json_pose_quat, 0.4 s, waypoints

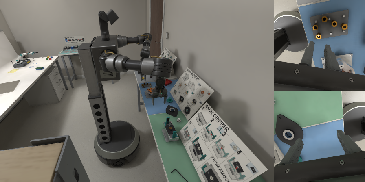R 421 -294 117, 0 0 -100, -100 -3 0, 81. L 365 149 94, 0 0 -100, 93 -37 0, 25. Base. Camera 167 -1154 818, 8 83 -55, 99 -12 -4
{"right": {"position": [0.421, -0.294, 0.117], "rotation": [0.001, -0.716, 0.698, 0.000], "gripper": 0.081}, "left": {"position": [0.365, 0.149, 0.094], "rotation": [0.001, -0.827, -0.563, -0.001], "gripper": 0.025}, "base": [0.000, 0.000, 0.000]}

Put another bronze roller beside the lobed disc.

{"right": {"position": [0.421, -0.295, 0.117]}, "left": {"position": [0.362, 0.152, 0.030], "rotation": [0.002, -0.827, -0.562, 0.000]}}
